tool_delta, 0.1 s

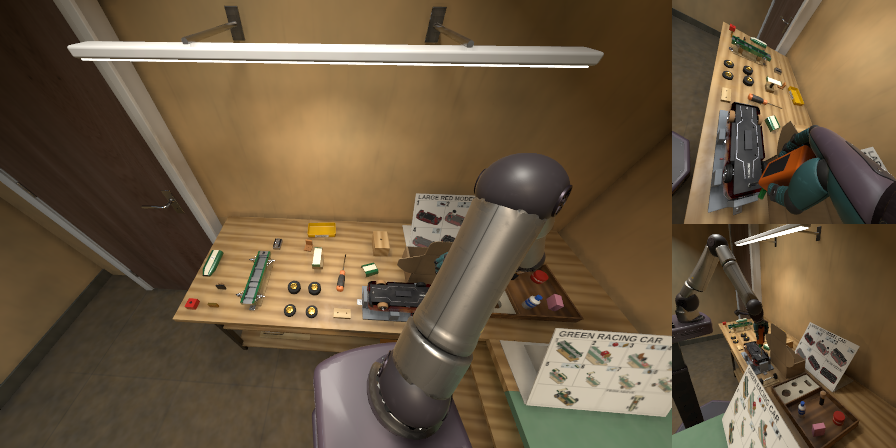R 372 668 379, 2 100 0, -78 2 63, 36, tips 17 21 124, 20 72 125, 4 71 124, -13 70 121, -28 67 109. Base. Camera 926, 0 73 68, 100 0 0

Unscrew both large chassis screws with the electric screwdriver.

R501500507500501500485t502534488i500479494m500491498r501497499l500500500 B500500500
